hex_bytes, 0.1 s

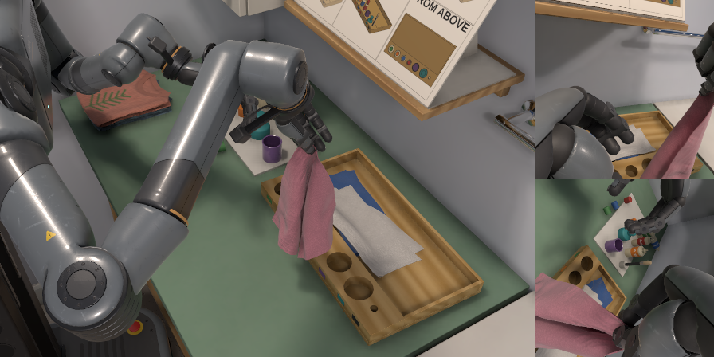R 67 644 747, 54 84 -5, -30 25 92, 0, tips 21 53 119, 25 63 128, 6 39 119, -13 48 121. L -69 692 867, 29 68 -68, -92 1 -39, 44, tips 17 -16 123, 26 -77 125, 6 -77 124, -15 -78 121. Camera 991, -1 69 72, 100 1 0

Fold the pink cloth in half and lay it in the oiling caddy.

800800800800800800FF98008008008008008008008008008008008008008008008008008008A0800800800800800800800800800800800800
